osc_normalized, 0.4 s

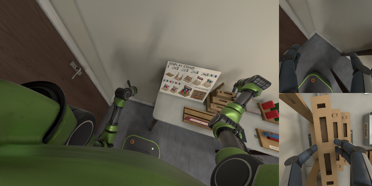R 686 -597 158, 0 -27 -96, -100 1 0, 40, tips 0 -28 145, 12 29 147, -12 30 146. L 501 228 112, 47 33 -82, 57 -82 0, 126, tips 0 75 145, 12 -74 147, -12 -74 147. Base. Camera 99 19 808, 49 16 -86, 30 -95 0

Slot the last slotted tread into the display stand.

[0.060, -0.010, -0.081, 0.005, 0.033, -0.046, 0.60, 0.000, 0.000, 0.000, 0.000, 0.000, 0.000, 0.000, 0.000, 0.000, 0.000, 0.000, 0.000, 0.000, 0.000, 0.000, -1.00, 0.000, 0.000, 0.000, 0.000, 0.000, 0.000, 0.000, 0.000, 0.000, 0.000, 0.000, 0.000]
